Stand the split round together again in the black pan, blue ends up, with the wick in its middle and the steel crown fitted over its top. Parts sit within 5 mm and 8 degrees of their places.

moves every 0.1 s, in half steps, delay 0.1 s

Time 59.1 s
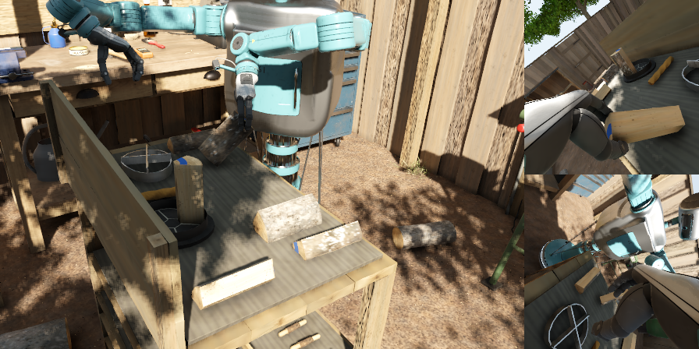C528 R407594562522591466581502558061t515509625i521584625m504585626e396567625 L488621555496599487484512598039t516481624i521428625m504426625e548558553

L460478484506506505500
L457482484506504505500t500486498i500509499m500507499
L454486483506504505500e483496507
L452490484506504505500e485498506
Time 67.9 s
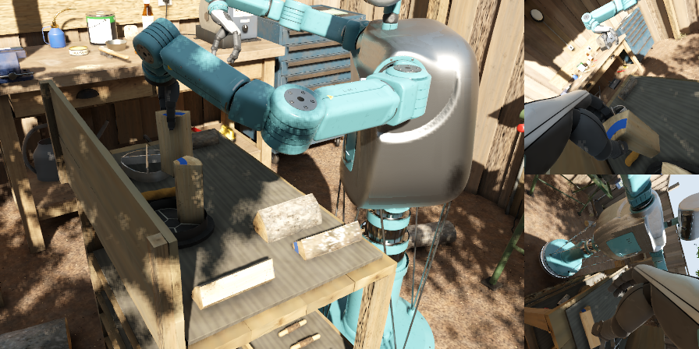C528 R470594626473591469579502438061t515509625i521584625m504585626e528567656 L452596493499600505522505403037t515481625i521430625m504428625e516572439

L487546450500522500500
L488538455498508501500
L495524472498502501500
hold
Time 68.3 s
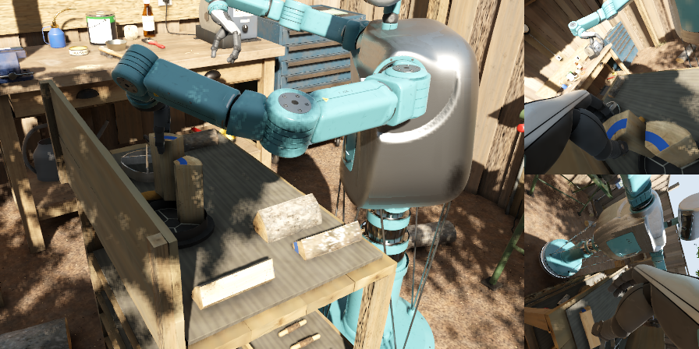C528 R470594626473591469579502438061t515509625i521584625m504585626e528567656 L449606482500600506508506400037t515481625i521430625m504428625e515575440

hold
hold
hold
L503498498
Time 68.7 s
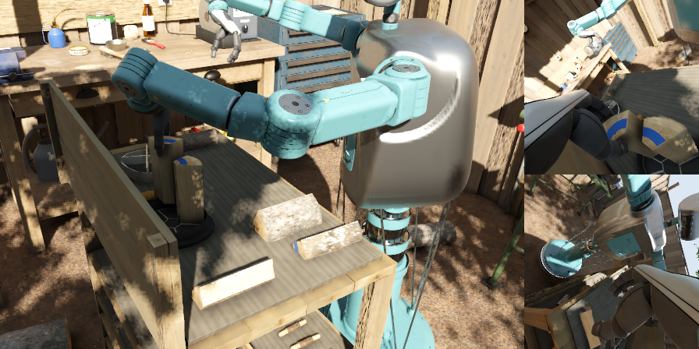C528 R470594627473591469579502438061t515509625i521584625m504585626e528567656 L450606482500600505508505400037t515481625i521430625m504428625e515575440

L509498496497498500500
L511500495
L509502496498498501500
L506504498500498500500
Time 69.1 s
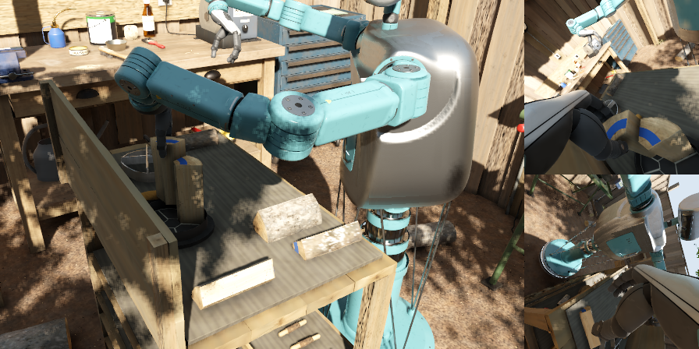C528 R470594626473591469579502438061t515509625i521584625m504585626e528567656 L451606481500600504509504401037t515481625i521430625m504428625e516575439

L502506499
L500512500
L500516500
L500520500
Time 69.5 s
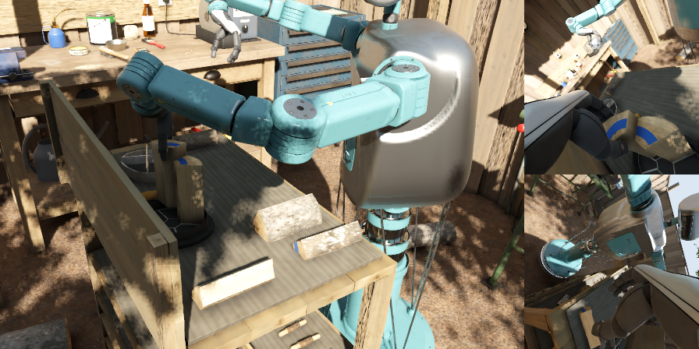C528 R470594626473591469579502438061t515509625i521584625m504585626e528567656 L451608481500600504510504401037t515481625i521430625m504428625e517576438

L500524500
L501524502
L501522502
L501514502
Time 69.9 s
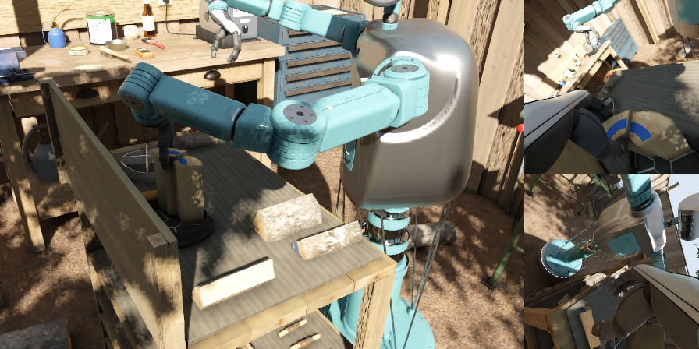C528 R470594626473591469579502438061t515509625i521584625m504585626e528567656 L452613481500600504510504401037t515481625i521430625m504428625e517579437

L500510500
L500504500
hold
hold
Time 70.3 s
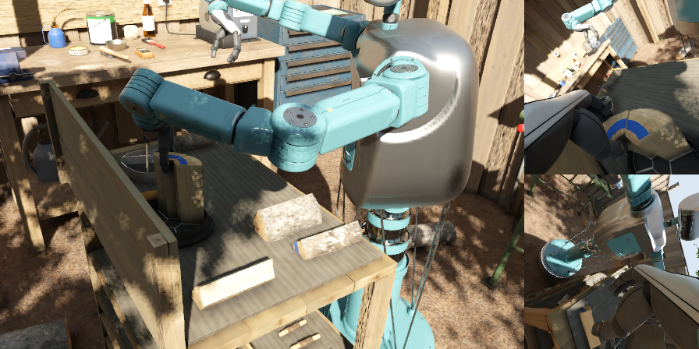C528 R470594626473591469579502438061t515509625i521584625m504585626e528567656 L451615481500600504510504401037t515481625i521430625m504428625e518580437

L500500500t501488498i500507499m500505499
Lt501500500i500501500m500501500
Lt500501500i500499500m500499500
Lt500501500i500498500m500498500
Lt500501500i500498500m500497500
Lt500502500i500497500m500497500
Lt500505500i500494500m500495500
Lt500503500
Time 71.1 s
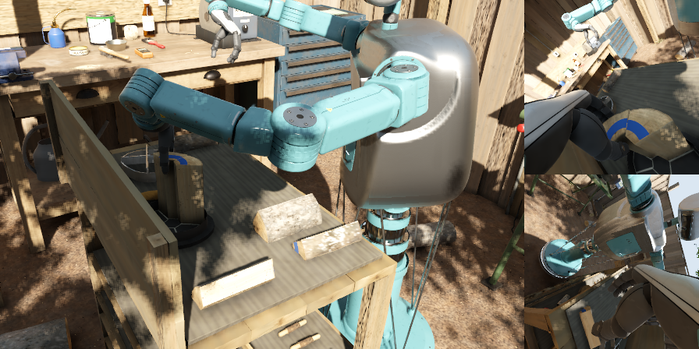C528 R470594626473591469579502438061t515509625i521584625m504585626e528567656 L452615481500600504510504401044t516484625i521427626m504425625e517580437

Lt500501500
Lt500499500
hold
hold
L500470500
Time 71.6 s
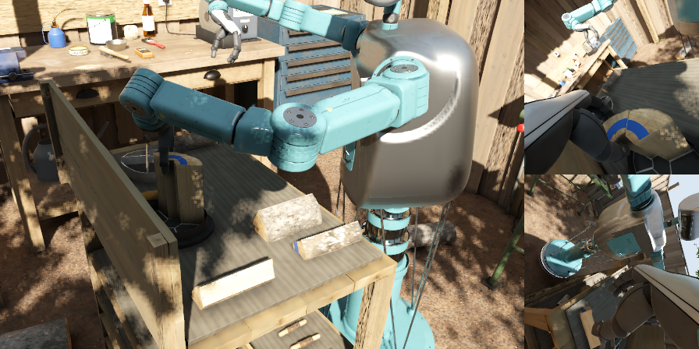C528 R470594626473591469579502438061t515509625i521584625m504585626e528567656 L451615481500600504510504401050t515486625i521421626m504421626e517580437

L503438498t500502500i500497500m500498500
L521422481501494502500t500505500i500494500m500495500
L542426459503488500500
L562448435506484501500e570482432
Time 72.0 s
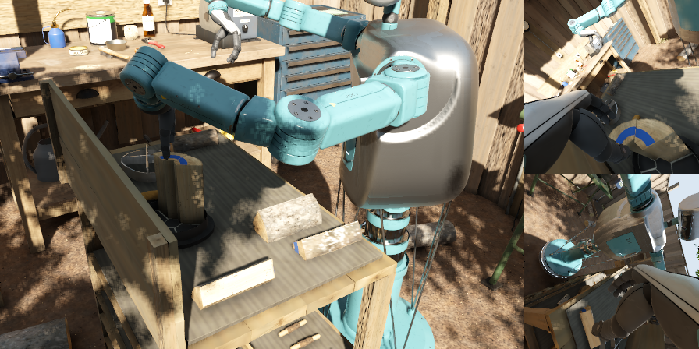C528 R470594627473591469579502438061t515509625i521584625m504585626e528567656 L454603479499600505513505401056t515489625i521417626m504418626e518576436

L574472421507484500500
L582486415507484500500
L582490415506484501500
L582490415506484501500
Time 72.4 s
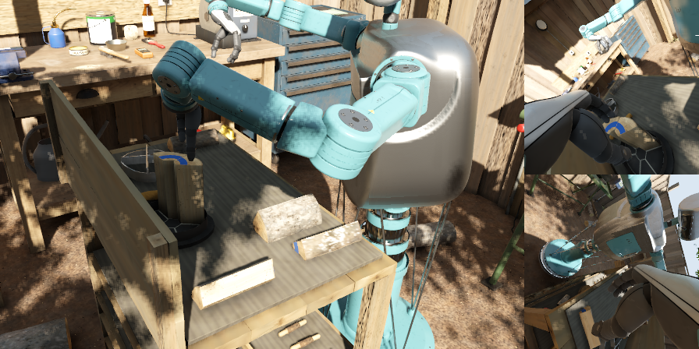C528 R470594626473591469579502438061t515509625i521584625m504585626e528567656 L469597463497600509524509403060t515491625i521416626m504416625e535574421

L581490417506484501500
L581494417506484501500
L581502417506484501500
L578526419506484501500
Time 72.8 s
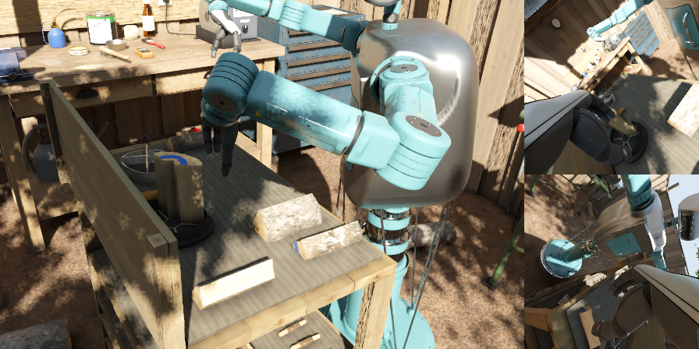C528 R470594626473591469579502438061t515509625i521584625m504585626e528567656 L486595446495599512535513407060t515491625i521416626m504416625e558573412

L570550426506484501500
L561574438506484501500e590492500
L549590448504484502500e571498504
L537600462504484502500e553494507
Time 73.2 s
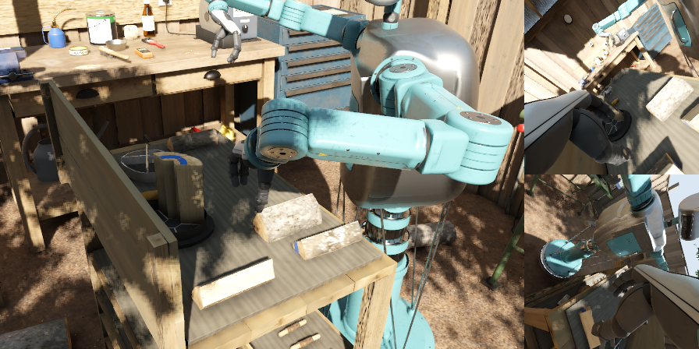C528 R470594627473591469579502438061t515509625i521584625m504585626e528567656 L500607431491598516546518413060t515491625i521416626m504416625e580569410

L527602472504486502500e532500504
L514588485503490500500e514502502
L505566494e500504500
L502540499
